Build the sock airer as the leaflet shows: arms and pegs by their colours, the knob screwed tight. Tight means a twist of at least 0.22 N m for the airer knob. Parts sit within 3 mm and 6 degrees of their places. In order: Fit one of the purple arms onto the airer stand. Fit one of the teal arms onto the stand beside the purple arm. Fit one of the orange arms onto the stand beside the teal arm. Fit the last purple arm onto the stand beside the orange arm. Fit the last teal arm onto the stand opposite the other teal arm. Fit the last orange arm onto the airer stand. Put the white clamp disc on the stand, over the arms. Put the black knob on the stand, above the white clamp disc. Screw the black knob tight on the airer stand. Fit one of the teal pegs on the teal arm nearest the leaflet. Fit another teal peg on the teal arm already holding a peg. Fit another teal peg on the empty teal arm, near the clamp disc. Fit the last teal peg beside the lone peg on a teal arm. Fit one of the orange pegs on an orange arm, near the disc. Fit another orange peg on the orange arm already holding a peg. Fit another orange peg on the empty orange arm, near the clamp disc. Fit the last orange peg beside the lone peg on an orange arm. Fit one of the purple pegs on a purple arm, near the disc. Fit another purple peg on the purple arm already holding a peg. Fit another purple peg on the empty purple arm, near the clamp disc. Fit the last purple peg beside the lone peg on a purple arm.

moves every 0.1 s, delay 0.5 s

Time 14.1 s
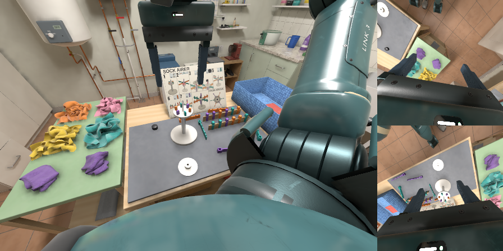C544 R501538319499600500400499498070e573500330 L401513258500600500426500433110e403484187 E458544

R531553516500529500491
R530553516500529500500
R531553516500530499491e528543471
R531552516501529499500e527528466
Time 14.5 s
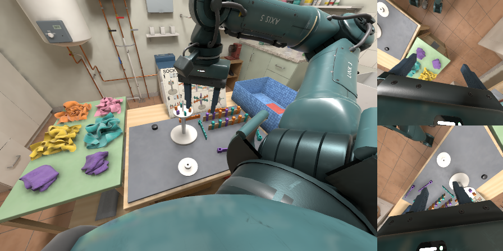C544 R514561326499600500409500541052e587522331 L401512258500600500426500433110e403484187 E458544

R532553517501530499490
R531553518501530500500
R529552517501528500495
R524547513500523500500
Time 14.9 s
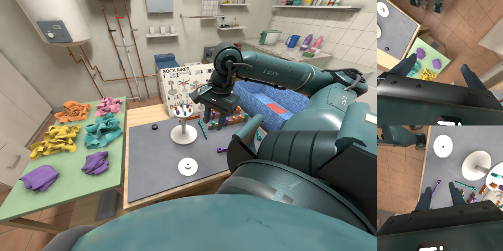C544 R527584333499600499435500576034e600545322 L401512258500600500426500433110e403484187 E458544

R517539509500516500500e505493493
R509524506501509500500e502488500
R503510502e500491502
R500502501
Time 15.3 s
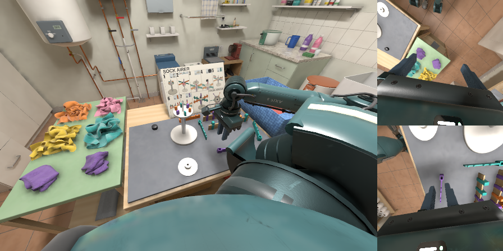C544 R542610341500600500477500597020e608551308 L401512258500600500426500433110e403484187 E458544

R499501500
hold
hold
hold
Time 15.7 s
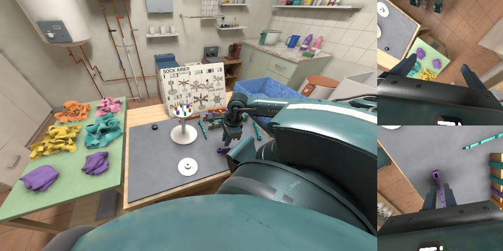C544 R545618343500600500489500599020e610548307 L401513258500600500426499433110e403484187 E458544

R501502496
R502506494
R502517495e499494503
R500526498e496486512
R500529499e493486516
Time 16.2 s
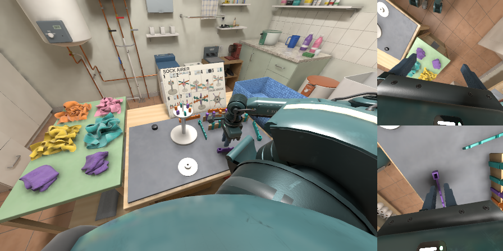C544 R545619343500600500489500599020e610548307 L401513258500600500426500433110e403484187 E458544

R500526500e492492515
R500516500499500501500e495496509
hold
hold
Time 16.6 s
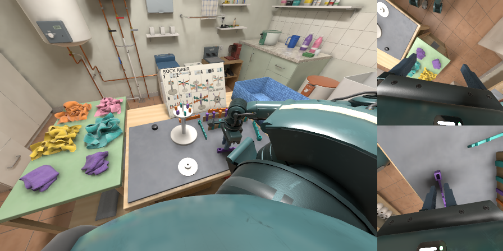C544 R546627341500600500489500599020e609545309 L401513258500600500426500433110e403484187 E458544

R500500500501500500480
R500500500
hold
hold
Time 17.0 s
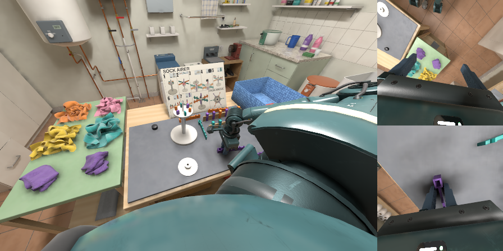C544 R546632341500600500489500599020e607543313 L401512258500600500426500433110e403484187 E458544

hold
hold
hold
hold
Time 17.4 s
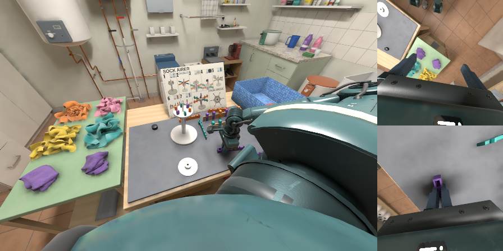C544 R546632341500600500489500599004e607543313 L401512258500600500426500433110e403484187 E458544

R498487500500502500500
R495474501500506500500
R484463504499521500500
R472457508499536500500
R465456510500545499500
R462456511500549499500
R461456511500550500500
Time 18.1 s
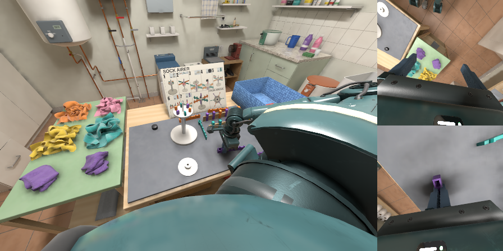C544 R545627341499600500492499600004e608543311 L401512258500600500426499433110e403484187 E458544

R462456510500550500500
R462456510500551500500
R461456511500551500500e465482528
R460458511500550500500e464478526
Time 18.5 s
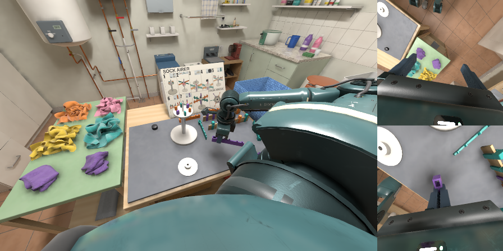C544 R533611344500600500543500590004e601542321 L401512258500600500426499433110e403484187 E458544

R459462512500550500500e459477524
R455474512500550500500e455479522
R451486513500549500500e454481519
R456498512500541500500
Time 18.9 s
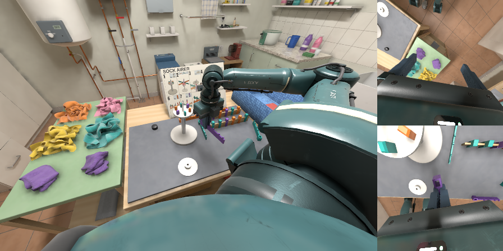C544 R517592348500600500592500538004e588537333 L401512258500600500426499433110e403484187 E458544

R466506509500531500500
R482508505501517501500
R495505502
R500503500
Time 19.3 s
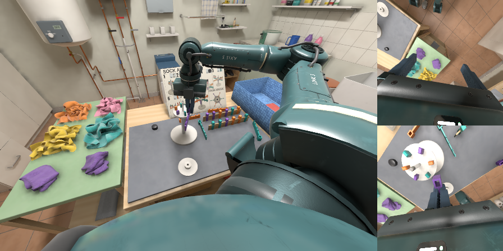C544 R498578353500600500594500466004e569527343 L401513258500600500426499433110e403484187 E458544

R501502500
hold
hold
hold
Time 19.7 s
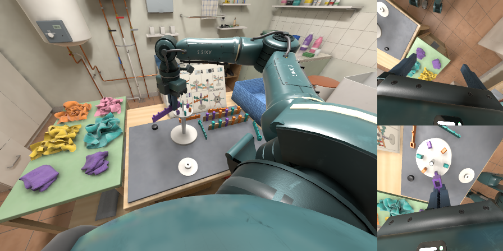C544 R486579357500600500575500434004e560526345 L401512258500600500426500433110e403484187 E458544

R500506502499500500500
R500512504499501500500
R500516503
R500516501
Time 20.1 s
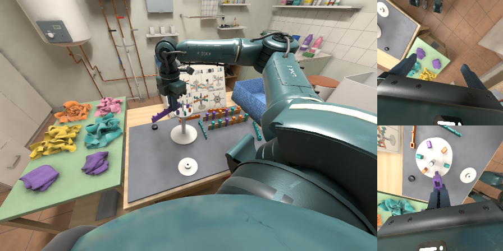C544 R486580357500600500575501434004e560526345 L401512258500600500426499433110e403484187 E458544

R500516500
R500514500
R500509500
R500503500
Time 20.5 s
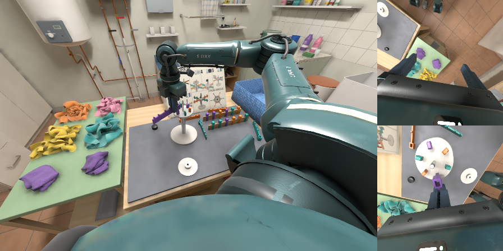C544 R486585358500600499574500433004e560528346 L401512258500600500426499433110e403484187 E458544

hold
hold
R500501500499500500511
hold
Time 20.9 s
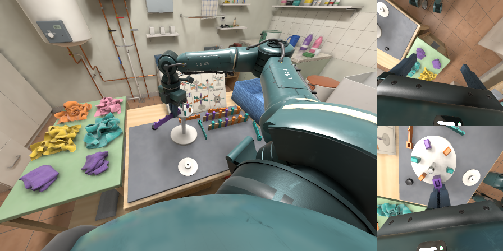C544 R486589358500600500574500433004e560530346 L401512258500600500426500433110e403484187 E458544

hold
hold
hold
hold
R500485500
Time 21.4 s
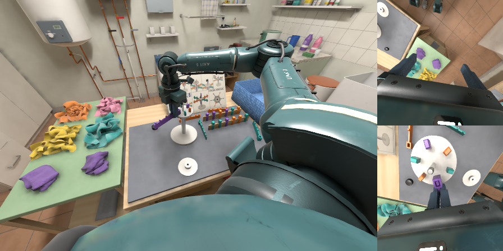C544 R486590358500600499574500433015e560530346 L401512258500600500426500433110e403484187 E458544

R501470501
R508458507
R517457514500500500503e513487494
R532471527500499500500e522494492
R544493537500494500500e528505491
R546517538500476500500
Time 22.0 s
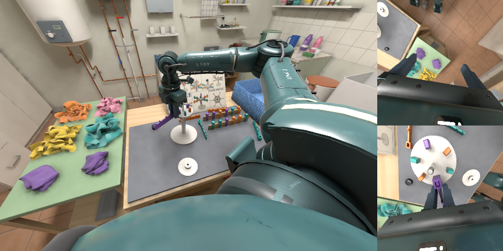C544 R486585358500600499574500433015e560528346 L401512258500600500426499433110e403484187 E458544

R542535534501457499500
R538546530501448499500
R534550528501449500503
R526556521501460500500
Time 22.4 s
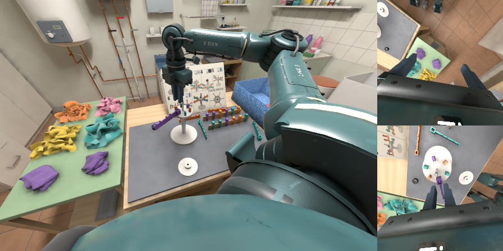C544 R496571366499600499576500435018e569526343 L401512258500600500426500433110e403484187 E458544

R516560513501474500500
R508557506500487500500e496509502
R502547502500495500500
R499528500
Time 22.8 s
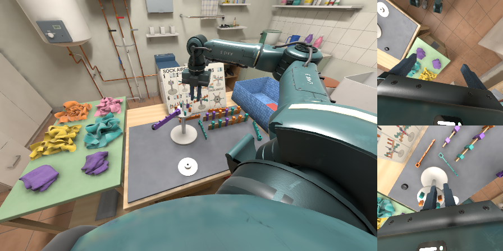C544 R514586380500600499599500489018e577534340 L401512258500600500426500433110e403484187 E458544

R500512499
R500503499
hold
hold
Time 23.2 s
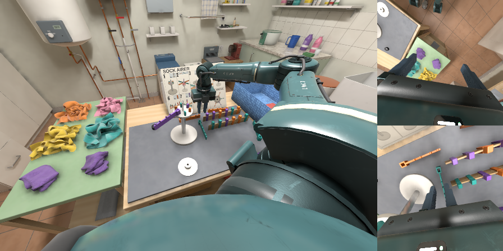C544 R520611386500600499598500522021e576538341 L401512258500600500426499433110e403484187 E458544

hold
R500502500
R500506500500501501500
R501513499
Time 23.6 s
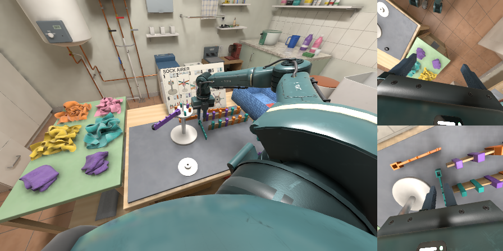C544 R520616385500600500597500522021e576539341 L401512258500600500426500433110e403484187 E458544

R501520499
R500525500
R500527500
R500524500
R500518500
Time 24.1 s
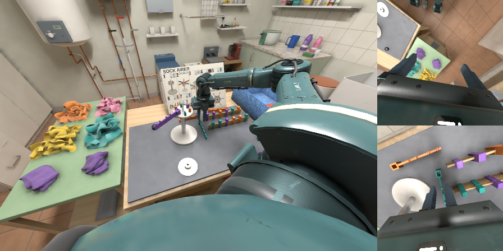C544 R520618385499600500598501522021e576540341 L401512258500600500426500433110e403484187 E458544

R500509500
R500503500
hold
R500500500500500500479
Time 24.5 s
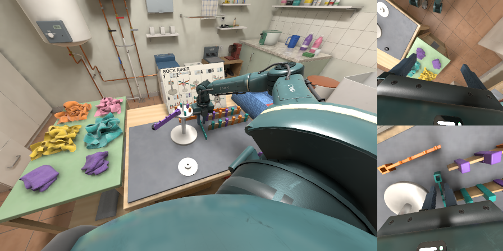C544 R520629385499600500598501522021e573543342 L401512258500600500426500433110e403484187 E458544

hold
hold
hold
hold
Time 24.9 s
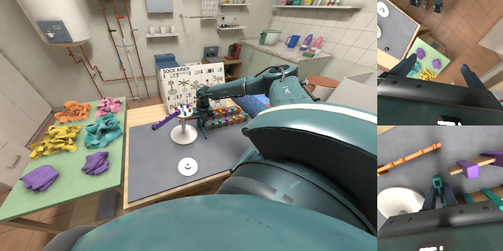C544 R520632385499600500598501522021e572544343 L401512258500600500426500433110e403484187 E458544

hold
hold
hold
R500486499
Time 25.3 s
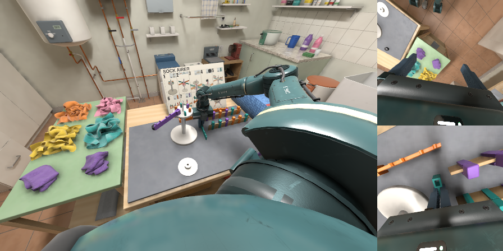C544 R520632385499600500598501522004e572544343 L401512258500600500426500433110e403484187 E458544

R501471497
R504457491500499500500
R508448483500498499500
R510443479500498499500
R510442477500498500500
R509441475499498500500
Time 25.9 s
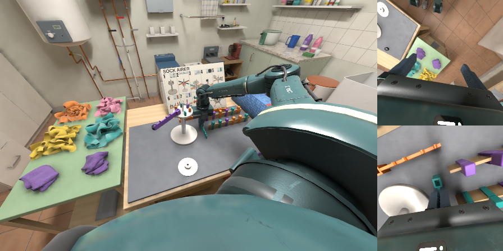C544 R520626385499600500598501522004e575542341 L401512258500600500426499433110e403484187 E458544

R506442474499498499500
R491450472499497499500
R474459470499497500500e490489506
R457475471499497500500e475484517
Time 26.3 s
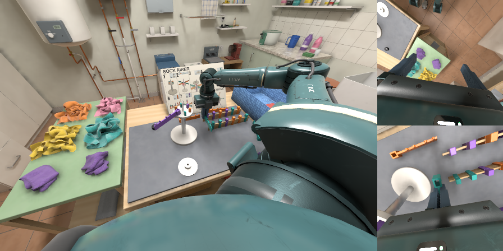C544 R524603377499600501597501524004e586538335 L401512258500600500426500433110e403484187 E458544

R447490474e465484522
R451503479499498500500e464486520
R463507485e472492514
R480507492500499501500
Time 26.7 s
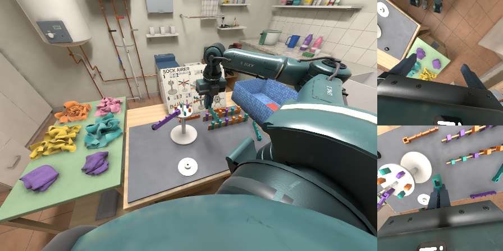C544 R521582365499600500596500528004e588536333 L401512258500600500426499433110e403484187 E458544

R493505497
R500503500
hold
hold
